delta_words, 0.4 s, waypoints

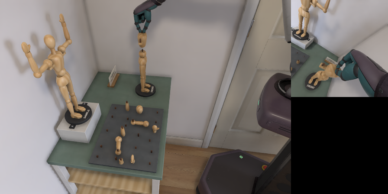R -21 380 883, -3 100 0, -98 -3 21, 0, tips 15 38 124, 17 55 125, 7 45 62, -10 43 56, -22 41 51. Camera 745, -1 67 74, 100 1 0

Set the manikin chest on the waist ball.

R down 14 near 1 open 1t501509497i501491497m500500500r500500500l500500500
